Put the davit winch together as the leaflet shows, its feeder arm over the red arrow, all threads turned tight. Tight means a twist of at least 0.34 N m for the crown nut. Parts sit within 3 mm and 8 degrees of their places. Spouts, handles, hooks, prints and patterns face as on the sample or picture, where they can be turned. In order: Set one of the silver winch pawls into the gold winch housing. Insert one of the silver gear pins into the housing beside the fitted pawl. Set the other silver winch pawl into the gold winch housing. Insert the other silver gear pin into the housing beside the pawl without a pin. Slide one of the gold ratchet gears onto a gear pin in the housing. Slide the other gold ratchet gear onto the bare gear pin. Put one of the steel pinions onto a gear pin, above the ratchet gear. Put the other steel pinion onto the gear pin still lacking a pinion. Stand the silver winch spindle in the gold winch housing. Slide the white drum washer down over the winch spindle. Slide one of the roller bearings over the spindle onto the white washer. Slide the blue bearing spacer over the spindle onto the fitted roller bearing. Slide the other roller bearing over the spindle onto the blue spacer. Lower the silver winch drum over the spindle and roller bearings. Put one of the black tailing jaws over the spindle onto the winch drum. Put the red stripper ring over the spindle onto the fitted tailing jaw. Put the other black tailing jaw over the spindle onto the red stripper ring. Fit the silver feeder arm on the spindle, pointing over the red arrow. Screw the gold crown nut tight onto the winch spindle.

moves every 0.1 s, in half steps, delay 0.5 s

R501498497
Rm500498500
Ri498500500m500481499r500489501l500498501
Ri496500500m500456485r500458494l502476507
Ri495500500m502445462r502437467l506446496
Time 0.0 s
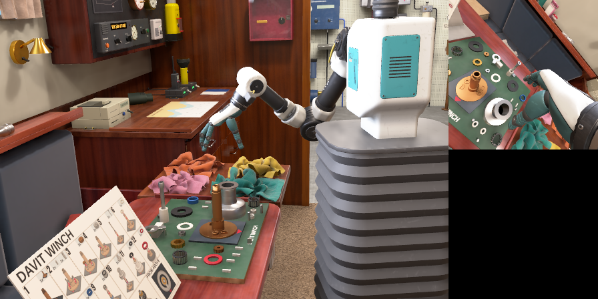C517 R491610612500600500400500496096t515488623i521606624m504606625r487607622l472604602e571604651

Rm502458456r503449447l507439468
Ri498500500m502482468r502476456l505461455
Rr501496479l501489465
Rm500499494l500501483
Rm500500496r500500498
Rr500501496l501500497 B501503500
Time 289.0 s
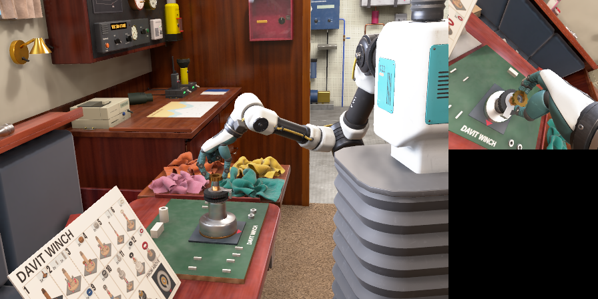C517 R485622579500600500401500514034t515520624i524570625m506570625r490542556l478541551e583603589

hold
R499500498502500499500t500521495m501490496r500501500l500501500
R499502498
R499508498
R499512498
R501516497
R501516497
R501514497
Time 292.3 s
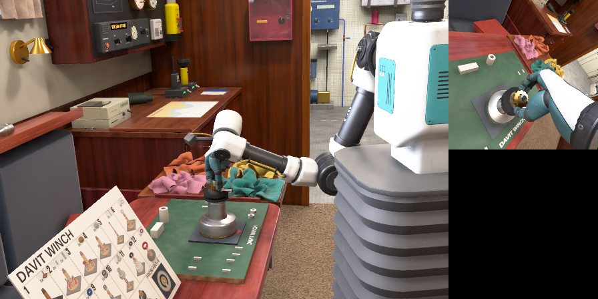C517 R485629580500600500470500596045t514515624i524575625m507575625r490543556l478542551e565614549

R477496518500490500500r500500502
R461498516500478500500r500500502
R456496520501472502500
R463496526503472501500t501508500
R477496533502472499500t498510500r500500501
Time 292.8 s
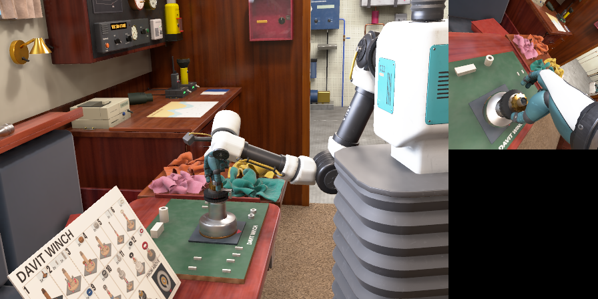C517 R484630583500600500472500596071t515504624i524589625m507589625r490541564l479539558e564613552

R490496534500472500500t495510500
R508498529500470500500t493508500
R523498519500470500500t490504500
R532498504502470499500t491500500
R532498489500470500500t493496500
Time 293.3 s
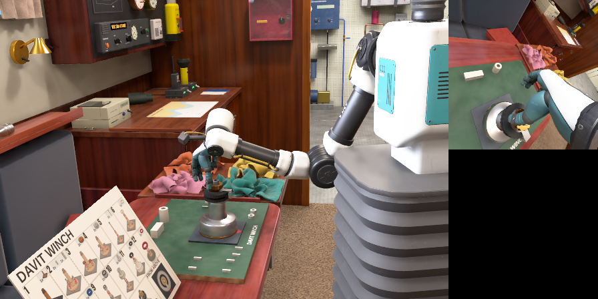C517 R474630589500600500451500587071t522503624i524589625m507589625r490540566l479539559e561611559

R528498473500470500500t497494500
R521498463500472500500t500492500
R508498456501472502500t503491500
R495498452500472500500t506491500
R481498454498472501500t509494501
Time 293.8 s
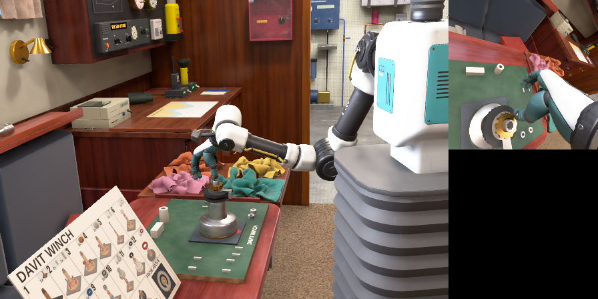C517 R479630592500600500433500574062t511513624i524589625m507589625r490540566l479539559e571610570

R465496458498472501500t511498501
R456496473500474500500t511502501
R452498488501474502500t509507501
R457498505501472502500t504509501
R466498518500472500500t499510501
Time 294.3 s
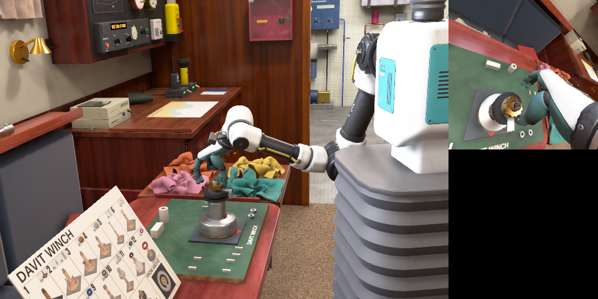C517 R480630582500600500415500553077t509497623i524589625m507589625r490540566l479539559e575612568

R482496525500472500500t496510501
R498496527500472500500
R514496524501472502500t491502500
R527498517500472500500t490497500
R538498504500470500500t490493499
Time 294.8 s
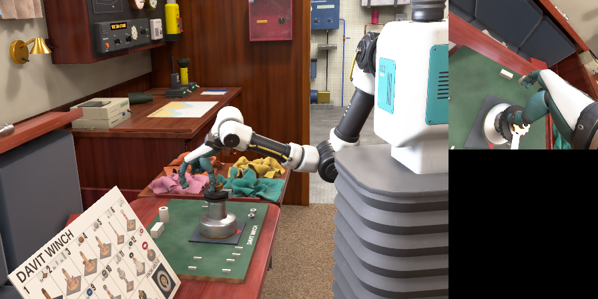C517 R471630580500600500406500534072t525502624i524589625m507589625r490540566l479539559e569610569

R540498488500470500500t493489499
R538498471500472500500t498488499
R531498459500472500500t502489500
R517498452500472500500t505492500
R503496449500472500500t508496500
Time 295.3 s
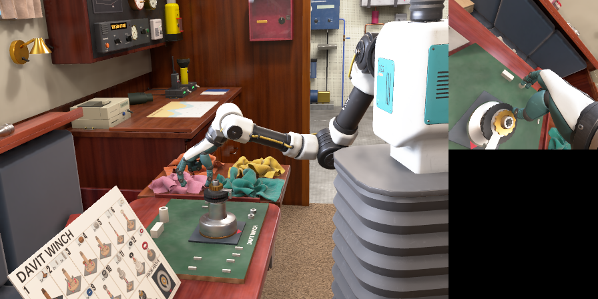C517 R474630585500600501400500508061t511513624i524589625m507589625r490540566l479539559e574605584

R486496452498472501500t509501501
R472496460498472501500t509504501
R462496472500472500500t505507501
R460498488500474500500t501510501
R465496504500472500500t496510501
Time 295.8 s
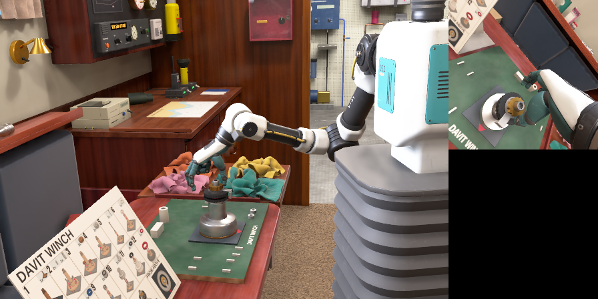C517 R480630577500600501401500486077t509497623i524589625m507589625r490540566l479539559e579605586

R475496517500472500500t493509500
R488498529503470501500t491505500
R505498533500470500500t489499500
R522498528500472500500t489495500
R534498520500472500500t492491500
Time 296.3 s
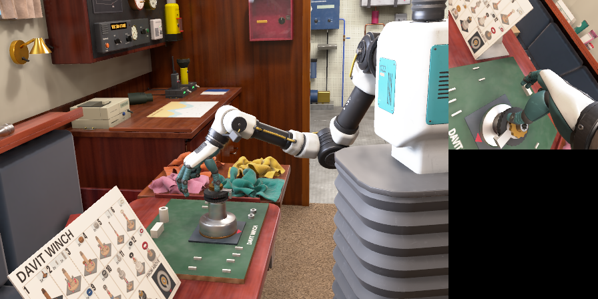C517 R473630571500600500407500463071t526503624i524589625m507589625r490540566l479539559e570605582

R546498507500472500500t496488499
R549498493500472500500t501488499
R545496477500472500500t504491500
R535496464500472500500t508495500
R521496457500472500500t510499501
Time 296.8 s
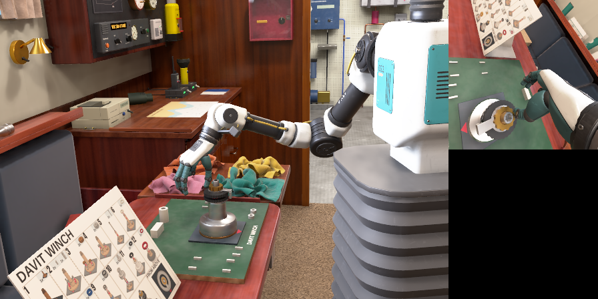C517 R474630577500600500419500442061t509513624i524589625m507589625r490540566l479539559e570598592

R508498451499472498500t509503501
R491496454500474500500t506506501
R480496463500474500500t501508501
R471496477500472500500t497509501
R467498494500472500500t494509501
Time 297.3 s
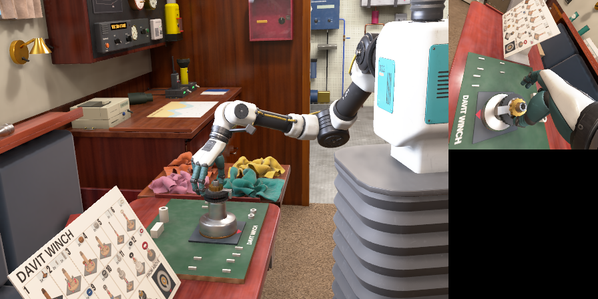C517 R483630572500600501435500424078t512496623i524589625m507589625r490540566l479539559e575596597

R470498510500470500500
R480498524500470500500t489501500
R495498535500470500500t488496499
R510498539503472501500t490492499
R526498537503472501500t492486499
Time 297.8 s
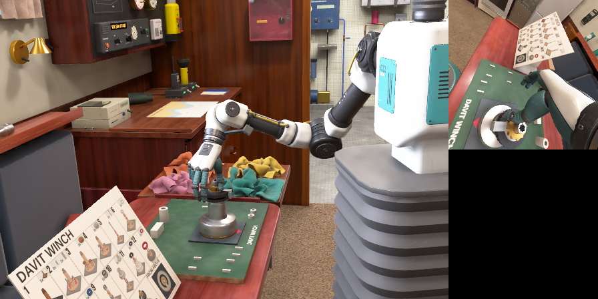C517 R480630564500600500455500411067t526507625i524589625m507589625r490540566l479539559e565600586

R538498534502472499500t498484499
R538498540502472499500t502485499
R535498546501472497500t508485500
R520496533500474500500t507495500
R508496514500474500500t505503501
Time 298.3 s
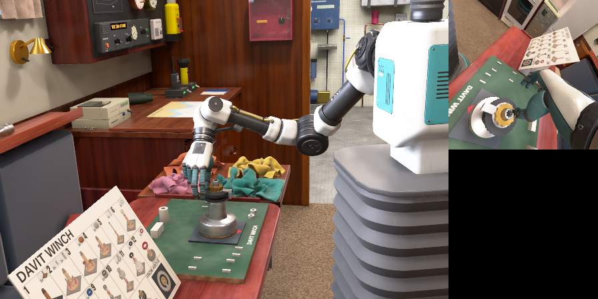C517 R479630571499600500478500402060t508514624i524589625m507589625r490540566l479539559e559596588

R503496501500472500500t503506501
R501496502500474500500
R501498502502482499500
R503498501
hold
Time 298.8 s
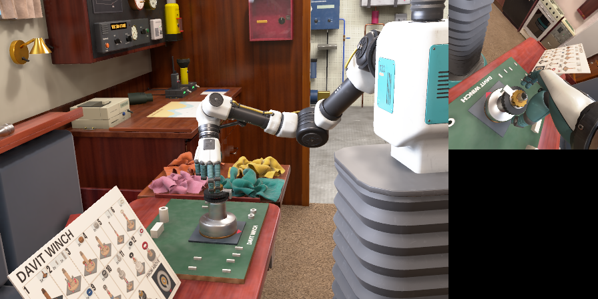C517 R485630579500600500504500400074t514500624i524589625m507589625r490540566l479539559e559592592

hold
hold
hold
hold
hold
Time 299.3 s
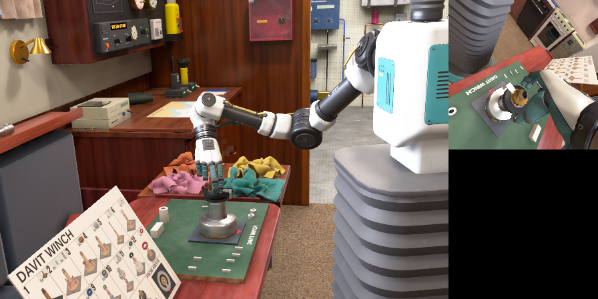C517 R485630580500600501515501401070t515504624i524589625m507589625r490540566l479539559e555593589

R504496498
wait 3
R501496497t500506500i500494500m499495500
R502494495497500499500
Ri500494500m500495500
Rt500505500i500494500m500495500
Rt500505500m500495500
hold
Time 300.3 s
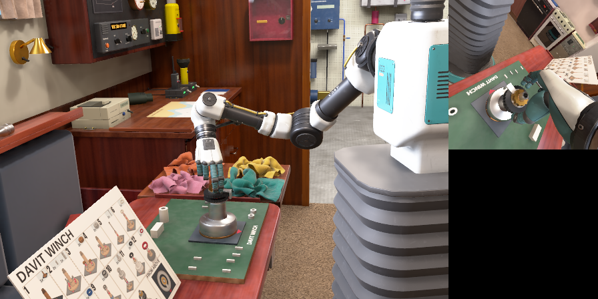C517 R485630580500600501515501401070t515504624i524589625m507589625r490540566l479539559e555593590

Rt500508500i499496500m500496500r500500499
Rt500504500i500495500m500495500r499500500
Rt500504500
Rt500503500i500496500m500496500r500500501
Rt500503500i500496500m500496500
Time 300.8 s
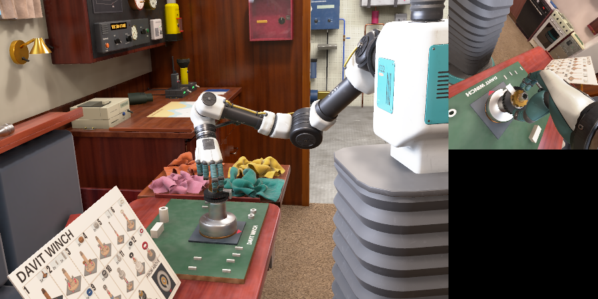C517 R486630579501600499515499401052t515513624i524579625m506581625r490540566l479539559e555592590

Rt500504500i500496500m500496500
Rt500504500i500501500m500496500
Rt501509499i499496500m500496499r500500499
Rt502525493i499488497m500489496r500500497l500501498
Rt504536487i498481495m499483493l501500497
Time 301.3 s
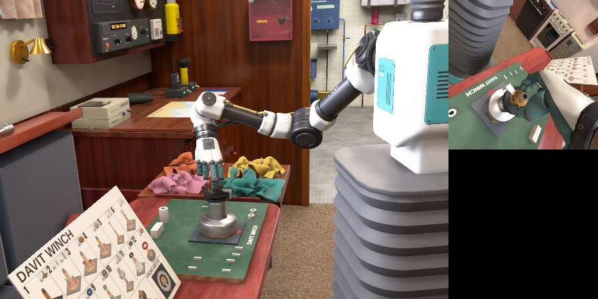C517 R486630579501600499515499401040t515519624i524574625m506574625r490540566l479539559e555592590

Rt503529491i499486496m500486495r500500497
Rt503530490i498484496m500485495r500500497l501500497
Rt504534488i498482495m500483494r500500497
Rt503530490i498484496m499485495r500500497l500500498
Rr500500497l500500498
Rl500500498
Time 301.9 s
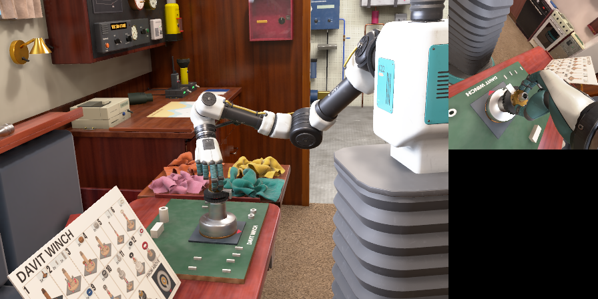C517 R485630579501600499515499401034t515522624i524572625m506572625r490540563l479539557e555592590

R502496499500504500500t504530490r500501497l500501498
R502496499500520500500
R502496499500542500500t504532489i498483496m500484495l500501499
R504498498503574501500t505536487i498481495m500482494r499501499l500501499
R504498498503596501500t507539484i497479494m499479492
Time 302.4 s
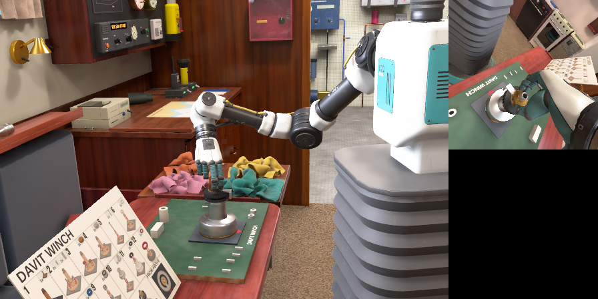C517 R486630579501600500515499401034t514522624i524572625m506571625r490540559l479539553e555592590

R503496497500588500500t508541482i497478493m499478491r499501499l500501499
R501498497498564501500r500501499
R497498499499536503500t509540483m499477491
Rt509538485m498476490r500501499
Rt506536484i497483495m499478492
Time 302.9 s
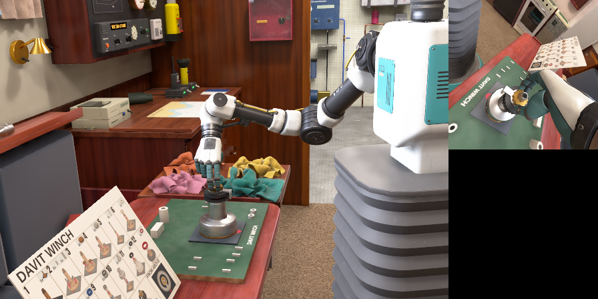C517 R486630579501600501470501405034t512523624i525571625m507572625r490542557l478541552e568591599

Rt507537483i497483494
hold
R499508503501510497500i496483494
R499508503501524497500
R501508502502548499500
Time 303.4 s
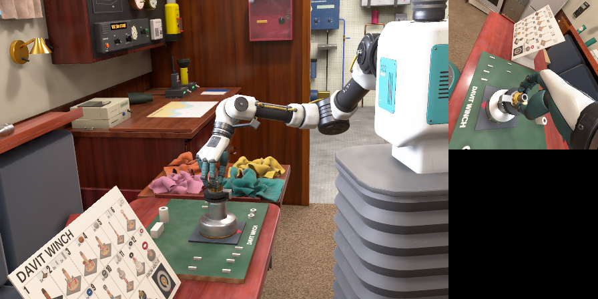C517 R486628579500600499443499418024t513528623i525564624m507570625r490543556l478542551e576587605

R501508502504572498500
R501510502504588498500
R501510502501598497500
R503510501501602497500
R503508503503590497500
R504508505502566495500t514536484
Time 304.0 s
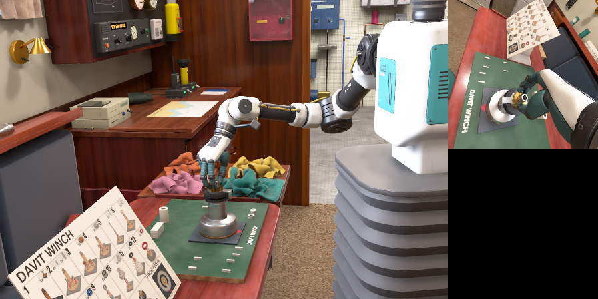C517 R486628578500600499426499432023t510529623i525563624m508570625r490543556l478542551e582587606

R503510507502540495500
R504512509t511530486i497484494m496474490
Rt502515493i497485495m497475490
Rt502512494
Ri497485494
